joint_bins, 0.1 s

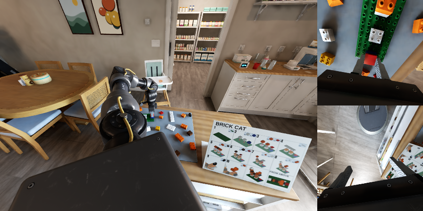R joints 126 22 -93 132 -74 32 -156, 364 -130 370, 0 0 -100, 0 100 0, 110. L joints 83 89 -115 78 -59 6 62, 291 720 49, 0 0 -100, 33 94 0, 31. Torso joints 803. Base. Head 67 39. Camera 83 79 690, 30 72 -63, 92 -39 0

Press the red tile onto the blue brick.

128 127 128 127 128 128 128 255 126 127 127 126 131 129 128 0 128 128 128 128 128 128
